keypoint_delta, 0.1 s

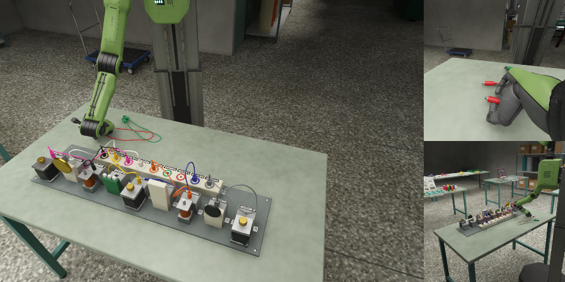R -540 790 962, -45 85 26, 44 -5 90, 13, tips 17 27 107, 17 67 108, 6 44 74, -9 40 66. Base. Camera 796, -1 66 75, 100 1 0

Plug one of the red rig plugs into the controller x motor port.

R498507501504502502500503494t500500500i500500500m499500500r500500500 B500500500
